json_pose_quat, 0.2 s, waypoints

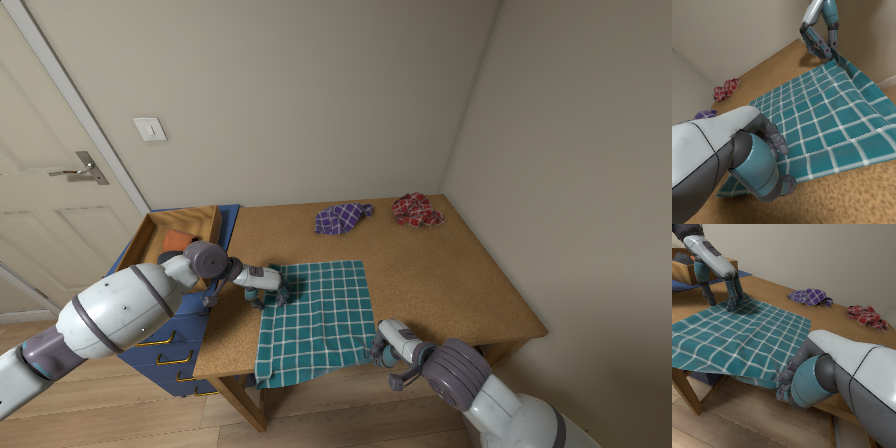R 412 -139 830, -1 29 -96, 100 3 0, 0, tips 20 51 153, 30 63 155, 6 60 154. L 601 147 822, 0 1 -100, -23 97 0, 36, tips 21 -30 153, 30 -86 154, 6 -86 154. Base. Head -6 41. Camera 165 -9 1507, 75 -8 -66, -10 -99 0
{"right": {"position": [0.412, -0.139, 0.830], "rotation": [0.105, -0.688, -0.710, -0.102], "gripper": 0.000, "thumb": [0.020, 0.051, 0.153], "index": [0.030, 0.063, 0.155], "middle": [0.006, 0.060, 0.154]}, "left": {"position": [0.601, 0.147, 0.822], "rotation": [0.001, -0.116, 0.993, 0.003], "gripper": 0.036, "thumb": [0.021, -0.030, 0.153], "index": [0.030, -0.086, 0.154], "middle": [0.006, -0.086, 0.154]}, "base": [0.000, 0.000, 0.000], "head": [-0.101, 0.720]}

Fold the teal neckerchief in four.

{"right": {"rotation": [0.105, -0.689, -0.710, -0.102], "thumb": [0.024, 0.078, 0.142], "index": [0.029, 0.043, 0.147], "middle": [0.007, 0.054, 0.150]}, "left": {"position": [0.601, 0.153, 0.821], "gripper": 0.037, "thumb": [0.021, -0.029, 0.153]}}
